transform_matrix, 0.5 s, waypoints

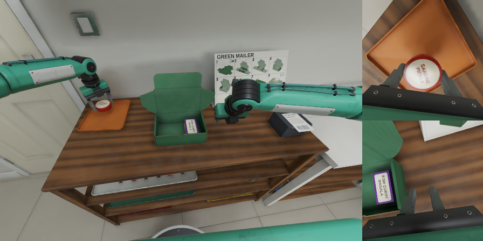R 542 -217 109, 43 -1 -90, -2 -100 0, 31. L 733 349 74, 0 0 -100, 66 -75 0, 77. Base. Head -5 45. Camera 136 -6 528, 71 -6 -71, -8 -100 0
right matrix: 0.904 -0.022 0.428 0.542 -0.022 -1.000 -0.006 -0.217 0.428 -0.004 -0.904 0.109; gripper: 0.031
left matrix: 0.752 0.659 0.005 0.733 0.659 -0.752 0.003 0.349 0.005 0.001 -1.000 0.074; gripper: 0.077
base: 0.000 0.000 0.000
head: -0.081 0.781

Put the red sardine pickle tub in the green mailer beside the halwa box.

right matrix: 0.904 -0.022 0.427 0.543 -0.022 -1.000 -0.005 -0.217 0.427 -0.005 -0.904 0.108
left matrix: 0.985 0.173 -0.002 0.598 0.173 -0.985 -0.006 0.202 -0.003 0.006 -1.000 0.102; gripper: 0.075
